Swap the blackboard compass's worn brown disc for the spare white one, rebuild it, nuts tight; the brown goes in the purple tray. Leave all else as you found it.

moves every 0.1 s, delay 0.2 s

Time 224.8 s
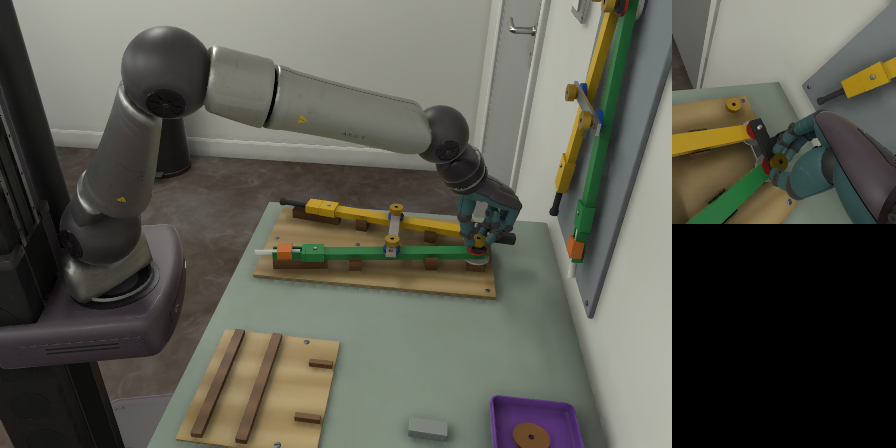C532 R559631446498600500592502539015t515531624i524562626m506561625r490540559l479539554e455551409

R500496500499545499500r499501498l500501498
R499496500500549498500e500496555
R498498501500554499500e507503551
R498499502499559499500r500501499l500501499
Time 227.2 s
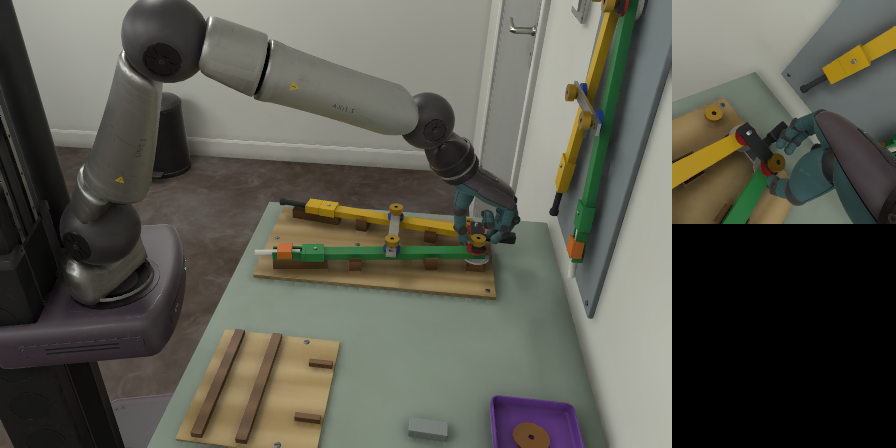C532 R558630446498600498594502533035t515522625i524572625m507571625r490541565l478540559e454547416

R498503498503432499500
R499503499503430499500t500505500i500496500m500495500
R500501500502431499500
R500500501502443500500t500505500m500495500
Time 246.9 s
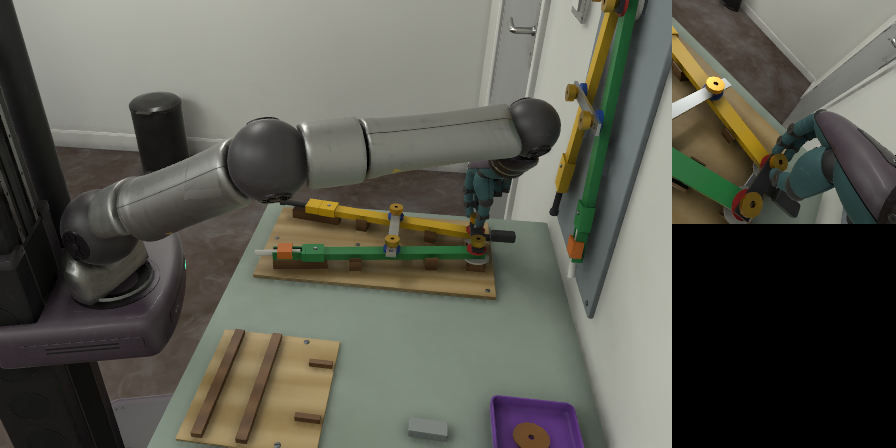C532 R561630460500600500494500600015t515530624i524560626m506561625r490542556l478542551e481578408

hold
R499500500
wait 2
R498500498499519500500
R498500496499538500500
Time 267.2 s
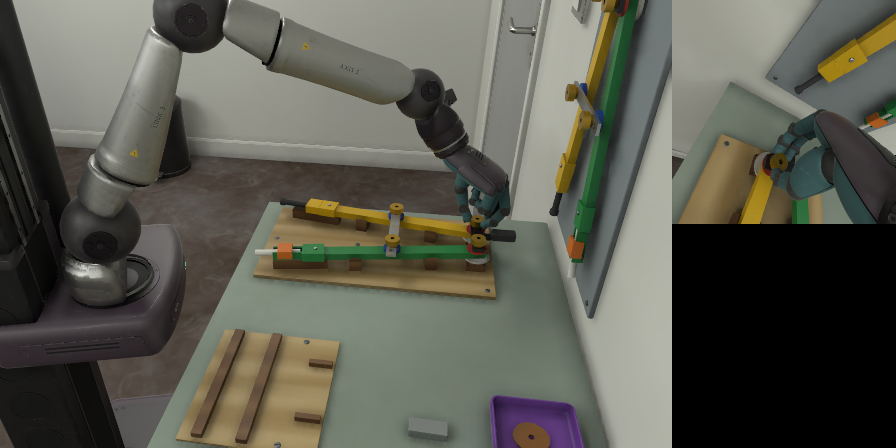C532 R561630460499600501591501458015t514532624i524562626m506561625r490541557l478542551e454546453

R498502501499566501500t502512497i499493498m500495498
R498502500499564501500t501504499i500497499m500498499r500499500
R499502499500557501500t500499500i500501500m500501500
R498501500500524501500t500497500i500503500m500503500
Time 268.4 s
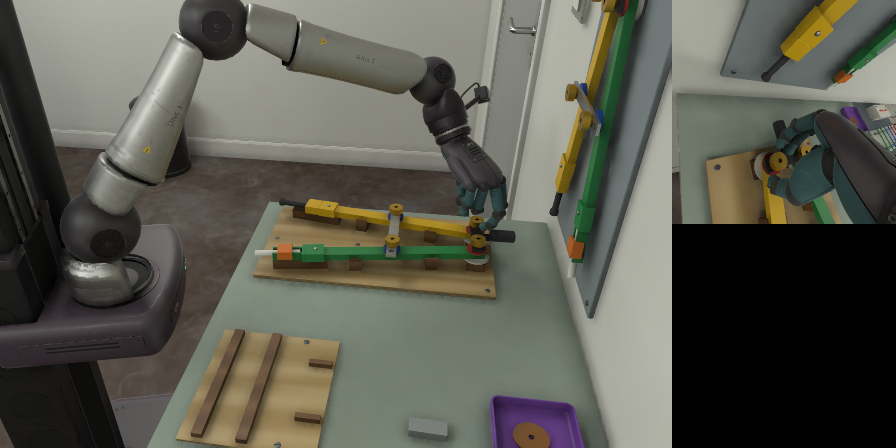C532 R560630461499600500571501430035t514522624i524572626m506571625r490540563l478540556e457550461

R501498497501445499500l500500502
R500498497501447499500
R499498497501448500500l500500501
R499499496501445500500
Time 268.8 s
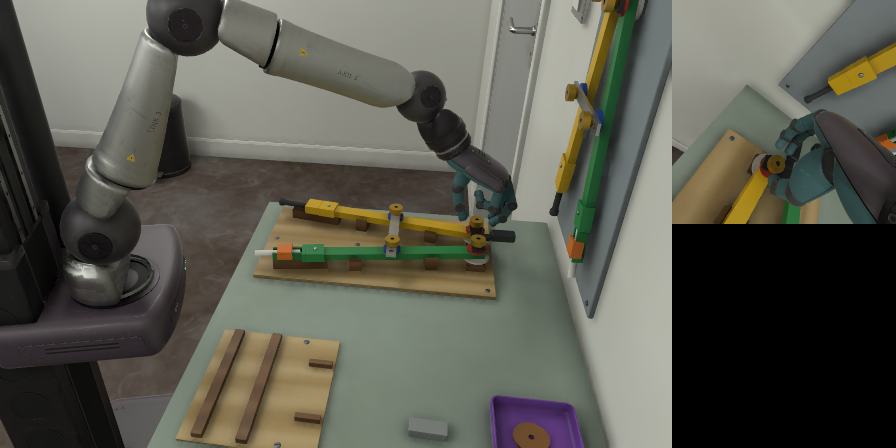C532 R561629460499600499600501494034t515522624i524571626m506571625r490540566l479539559e453544442

R499500496501442500500
R499502496502437499500
R498503497503432500500t500501500i500497500m500498500
R499503498503431500500t500504500i500494500m500495500
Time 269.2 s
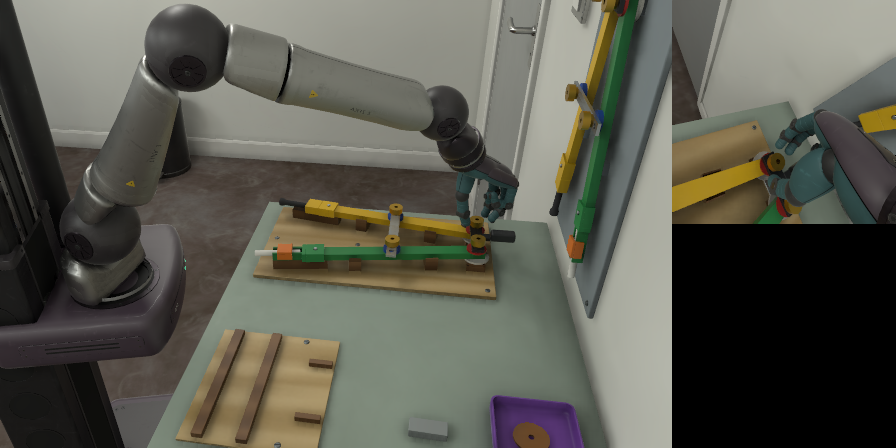C532 R561630460499600498584502555034t515522624i524571626m506571625r490540566l479539560e459550420

R500501500503434500500
R500500500502450500500i500494500m500495500
Rt500503500i500494500m500495500
R498499499501489501500t500503500i500494500m500495500
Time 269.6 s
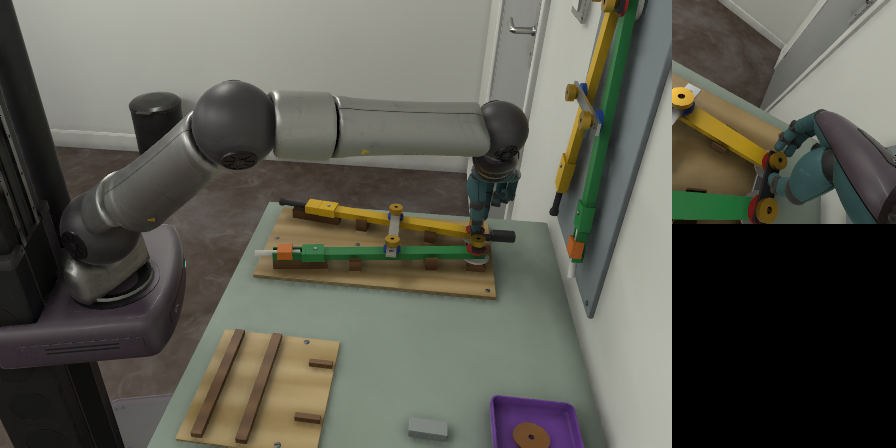C532 R561631460500600499520501598027t515525624i524566626m506567625r490540566l479539560e475568408

R498499498t500503500i500499499m500495500
Rt500503500m500495500
Rt500504500m501500500
R499500499500505500500
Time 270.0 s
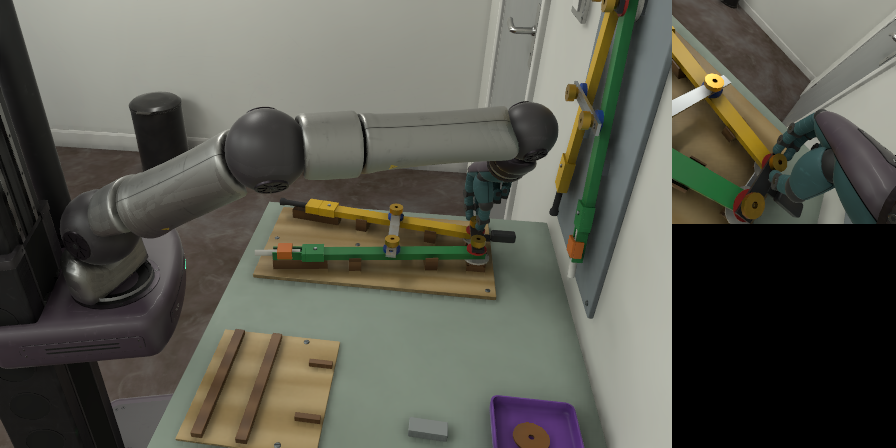C532 R561631460500600500496500600019t515528624i524563626m506562625r490540566l479539560e481575410

R499501497500522500500t501504499i499497499m500496498
R498500497500541500500t501509497i499494498m499492497r500500497l500500498
R498499497500555500500t501510497i499493499m499491497l501500497e456452494
R499497497500561499500t502511497r500500497
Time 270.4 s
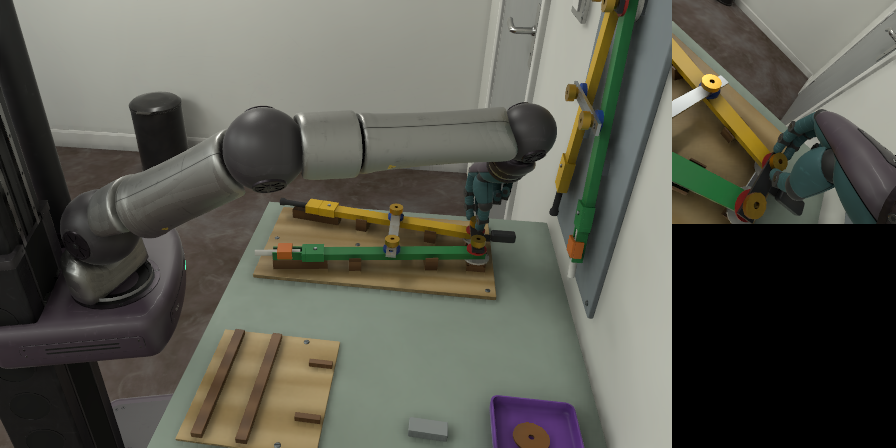C532 R561631460500600500509500600017t515531624i524563625m506562625r490540566l479539560e476570408

R499496498500562499500t502512496i498492498m500491496r500500497l501501497
R500495499500559499500t502513496i498491497m500490496r500500497
R500495500500554499500r500500497l500500498
R500495500500550499500r500500497l500500498
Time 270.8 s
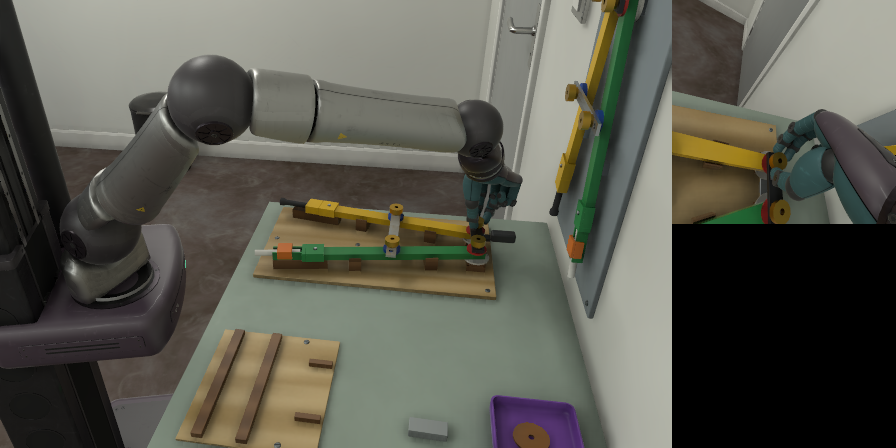C532 R561631460499600499571501571015t515532624i524563626m506561625r490540562l479540556e462553415

R500496500500547499500l500500498
R500496500500545499500t502514496m499492497r500501497l500501498
R500496501500546498500
R499496501499549499500
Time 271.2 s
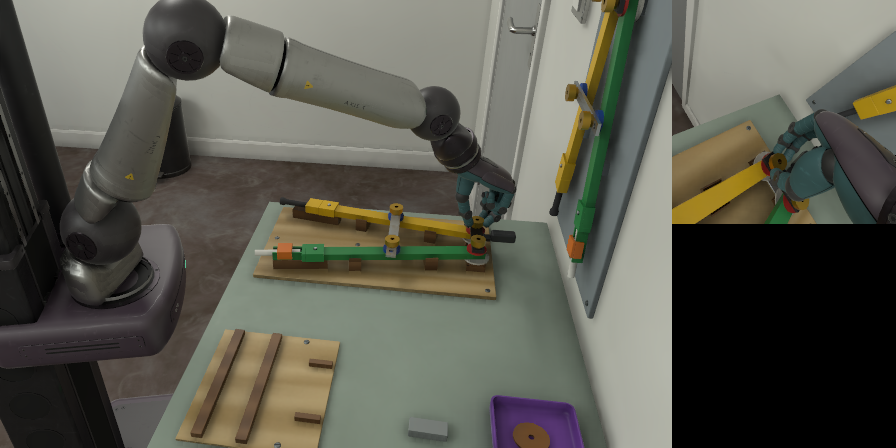C532 R561631460498600500598502519015t515531624i524562625m506560625r490540559l479540553e455545435

R498497502499554499500i499493498r500501499l500501499
R498499502499559499500
R497500503499563499500e519525551
R497501503499565500500t502515495r499501499l500501499
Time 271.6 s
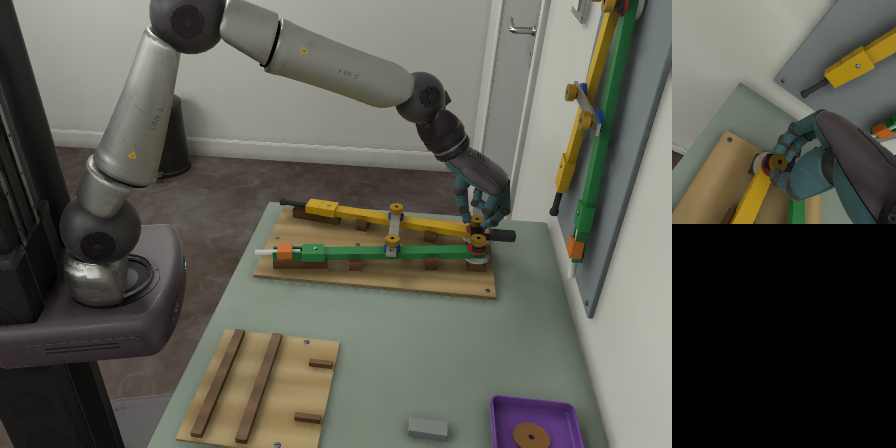C532 R561631460499600501595501469015t515531624i524562625m506560625r490541557l479541552e453545450

R498502502499566500500
R498502501499566500500t501510497i499495498m500495497r500501500
R499502500499563501500t500502500i500499500m500499500r501500500l500499500
R499501500500548501500t500498500i500502500m500501500r501499501l500499501
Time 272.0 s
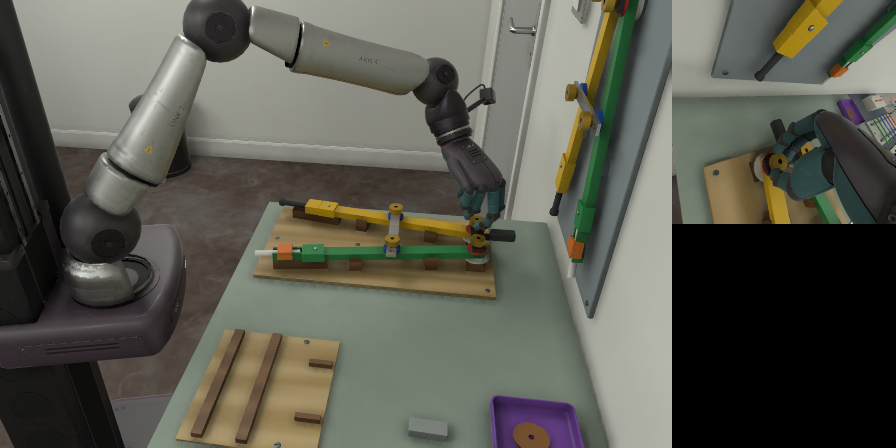C532 R560631460501600500540500408015t514531624i524562625m505560626r490542556l478542551e464558469

R498501501501511501500t501496500i500504500m500503500
R497500501501474501500t501493500i500507500m500508499r500499501
R496499501501446501500t501491500i500507500m500511499r499499504l501499504
R497498500500434501500t501495500l501499503
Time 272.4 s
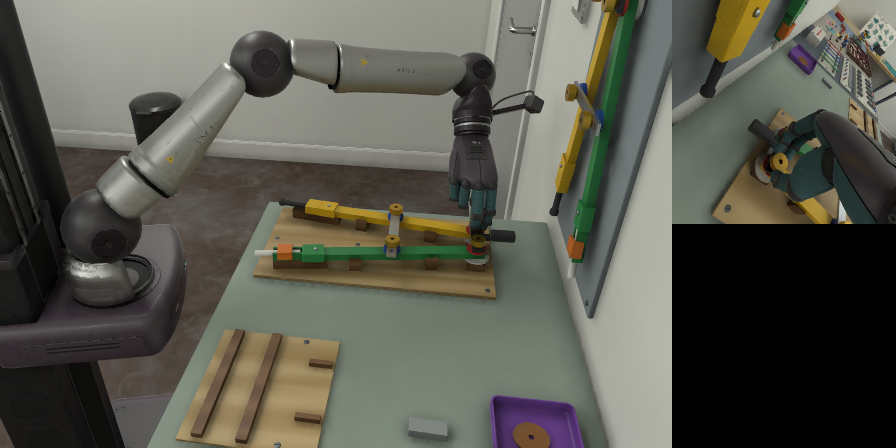C532 R561631461501600500499500400021t514528624i524565625m506564626r491541557l478541552e469565471

R499497499500429501500m501503500r500500507l501497504
R501496497500429500500m501499500l501498503
R501495496500433500500r500501503
R501496496500437499500r500500502l500500502e488480440
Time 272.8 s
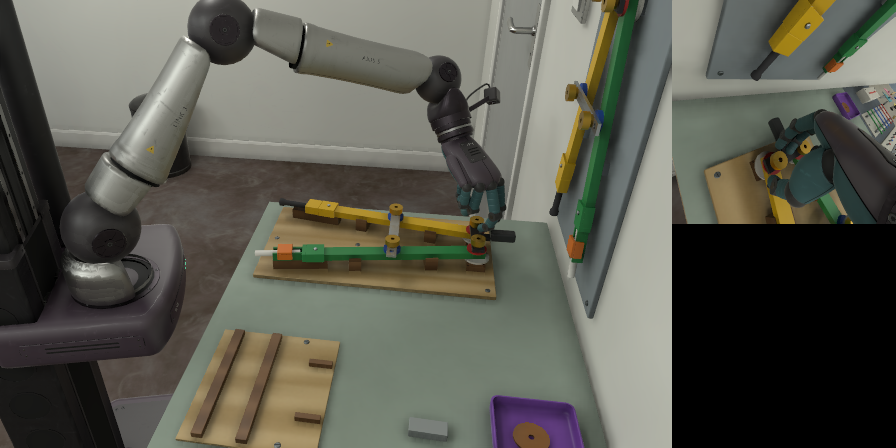C532 R560630461499600500568501427035t515522624i524571625m506573625r490540563l479539556e456549461

R501497497500442499500
R501498497501446499500
R500497497501448499500l500501501
R500498497501448499500
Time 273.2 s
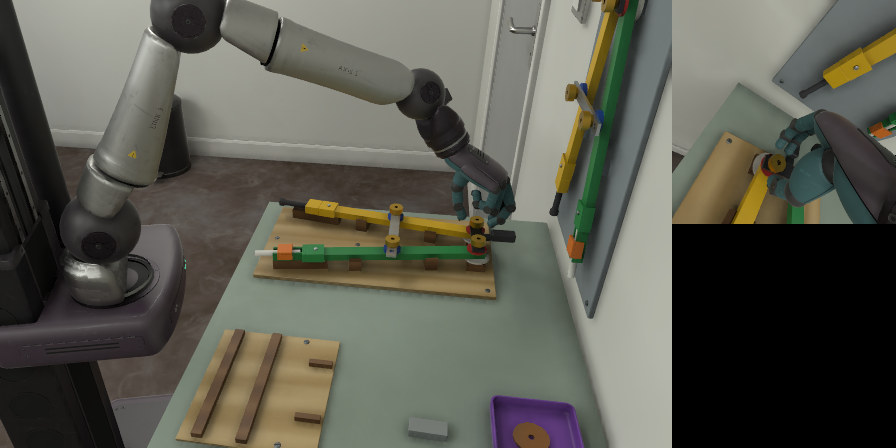C532 R561630460499600499599501484034t515522624i524571625m506571625r491540565l479538558e453544446

R499499496501445499500
R499501495502440500500l500500501
R499502496502435500500
R499503497503431500500t500504500i500495500m500495500
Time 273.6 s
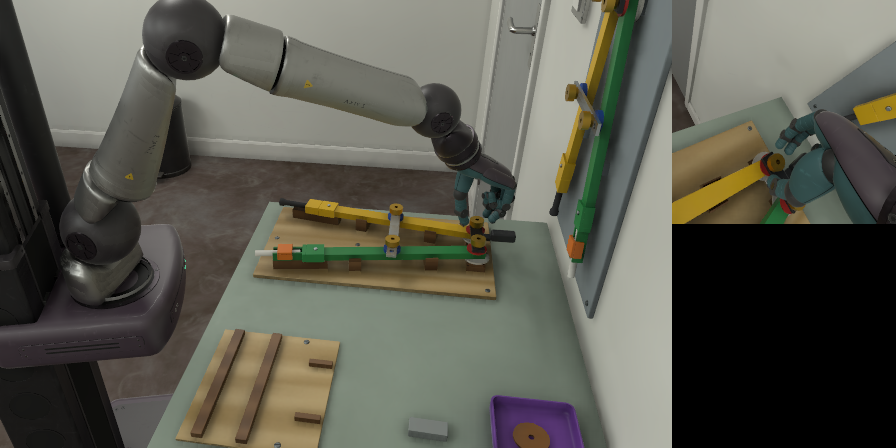C532 R561630460499600498590502544034t515522624i524571625m507571625r491540566l479539559e457547425

R499501499503432500500
R500500500503438501500i500495500m500495500
R500500500502457501500t500503501i500495500m500495500
R499500499501477501500i500495500m500495500
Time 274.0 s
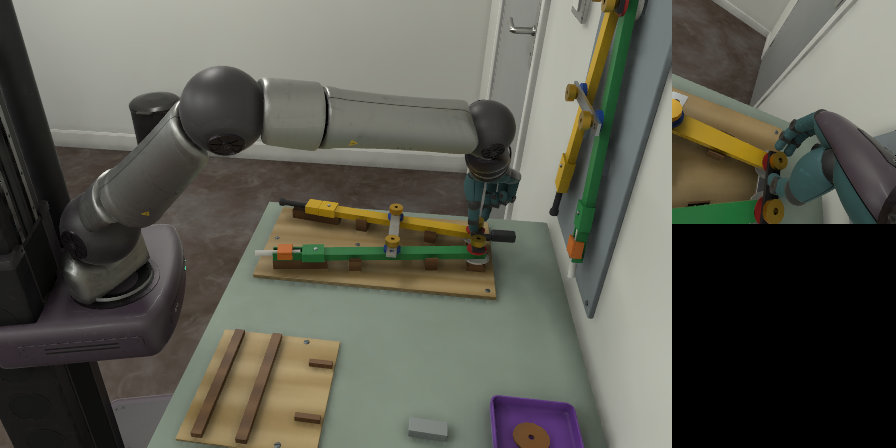C532 R561631460500600498533502594028t515525624i524568625m507568625r491540566l478539560e471564408

Rt500503500i500495500m500495500
Rt500505500i500499500m500495500
Rt500506500m500499500
Rt500502500
